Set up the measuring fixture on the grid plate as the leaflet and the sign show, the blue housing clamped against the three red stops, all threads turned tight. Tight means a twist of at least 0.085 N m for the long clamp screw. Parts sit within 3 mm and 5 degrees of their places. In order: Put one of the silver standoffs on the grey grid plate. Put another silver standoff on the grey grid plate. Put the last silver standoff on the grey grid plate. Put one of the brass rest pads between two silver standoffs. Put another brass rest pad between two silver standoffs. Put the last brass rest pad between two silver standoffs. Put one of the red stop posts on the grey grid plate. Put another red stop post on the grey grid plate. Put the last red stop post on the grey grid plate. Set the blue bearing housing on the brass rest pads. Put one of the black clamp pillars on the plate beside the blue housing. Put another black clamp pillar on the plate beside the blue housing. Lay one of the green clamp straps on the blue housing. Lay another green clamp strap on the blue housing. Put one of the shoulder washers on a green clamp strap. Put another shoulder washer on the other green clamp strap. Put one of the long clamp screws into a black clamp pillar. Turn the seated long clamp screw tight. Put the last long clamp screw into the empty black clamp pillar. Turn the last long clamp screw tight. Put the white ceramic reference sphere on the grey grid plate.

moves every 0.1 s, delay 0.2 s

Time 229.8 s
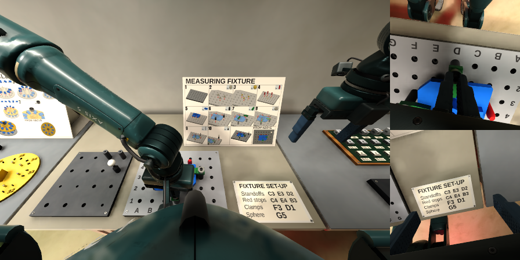C544 R576561306500600500600500501110e631529260 L485599288500600501402500519008e424502302 E500544

L499500500500558500500
L499500500500558500500
L499500500500559500500e497505501
L499500500500559500500
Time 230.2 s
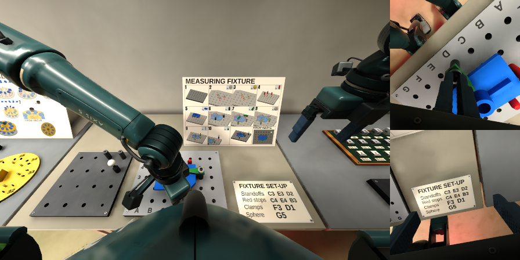C544 R576561306500600500600500501110e630529260 L485599288500600501450499587008e422506303 E500544

L499500501500559500500
L499500501500559500500e497504501
L499500501500559500500
L499500501501559500500
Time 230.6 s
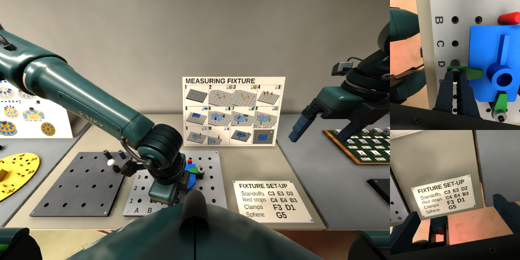C544 R576561306500600500600500501110e630529260 L485599288500600500543500590008e421509304 E500544

L499500501501559500500e498503501
L499500501500558500500
L499500502500546500500
L499500502501524500500
